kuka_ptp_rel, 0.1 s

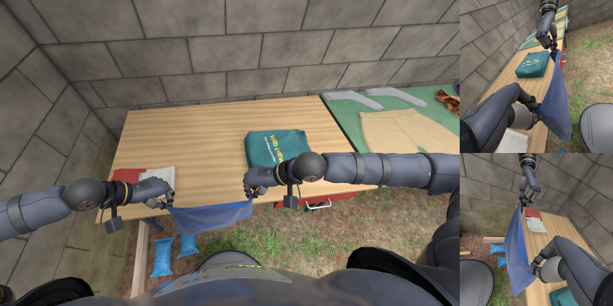R joints 60 60 -94 132 58 -38 20, 329 -92 1049, -16 13 -98, 50 86 4, 0, tips 10 40 124, 17 51 125, 6 45 63, -10 43 56, -22 42 51. L joints 44 77 -79 134 65 -33 8, 321 172 1050, -14 -16 -98, -61 79 -4, 0, tips 13 -42 124, 24 -47 124, 6 -50 127, -10 -43 56, -22 -42 51. Torso joints 896. Base. Head -5 55. Camera 123 -6 1597, 57 -5 -82, -9 -100 0

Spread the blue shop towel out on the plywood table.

R: PTP_REL {A1 -0.70, A2 -0.52, A3 -0.32, A4 -1.15, A5 -0.49, A6 0.76, A7 -0.38}
L: PTP_REL {A1 1.25, A2 -0.62, A3 -2.46, A4 -0.98, A5 -1.48, A6 1.02, A7 0.97}
